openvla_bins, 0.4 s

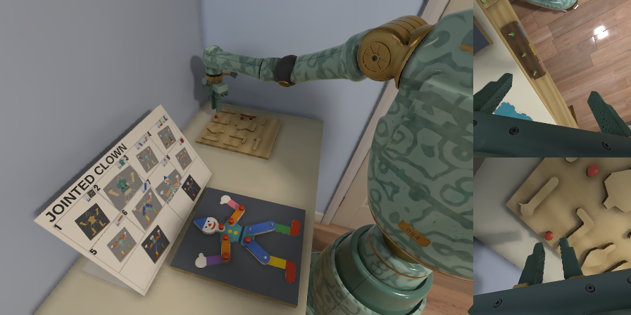R -87 -212 1000, -1 73 68, 65 52 -55, 23. L 212 306 298, -1 72 69, 53 59 -61, 110. Base. Camera 603, 1 -72 -69

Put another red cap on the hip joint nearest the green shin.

127 133 139 129 128 128 53 128 128 128 128 128 128 255 128 128 128
